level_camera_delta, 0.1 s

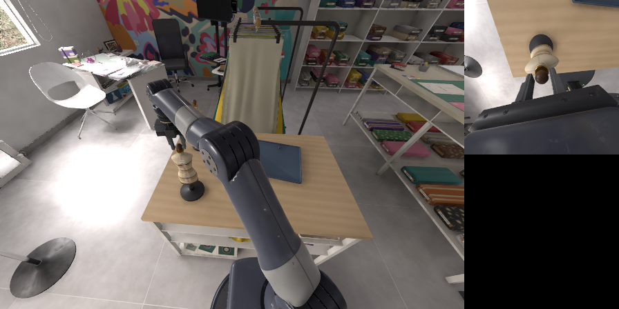R -216 452 491, 1 100 0, 99 -1 11, 34. Base. Head 6 45. Camera 1534, 0 71 70, 100 0 0

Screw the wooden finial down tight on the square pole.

R500500500500489500500 B500500500
